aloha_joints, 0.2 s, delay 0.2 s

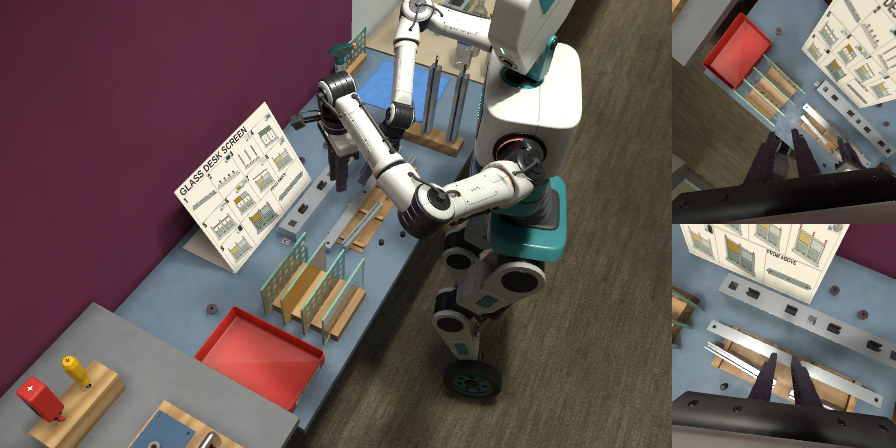R joints 102 8 -118 108 -109 66 -73, 436 -1 847, 35 0 -94, 0 -100 0, 26. L joints 119 53 -93 95 110 -109 80, 444 289 1118, -1 0 -100, 57 -82 0, 28. Torso joints 354. Base. Camera 219 1214 2108, 15 -62 -77, -97 -23 -1
[2.077, 0.920, -1.619, 1.654, 1.918, -1.896, 1.391, 0.22, 1.776, 0.139, -2.057, 1.891, -1.899, 1.145, -1.281, 0.20, 0.354, 0.000, 0.000, 0.000]

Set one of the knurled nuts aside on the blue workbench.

[2.076, 0.919, -1.619, 1.652, 1.917, -1.894, 1.389, 0.22, 1.775, 0.138, -2.058, 1.887, -1.898, 1.144, -1.284, 0.20, 0.354, 0.010, -0.001, -0.016]
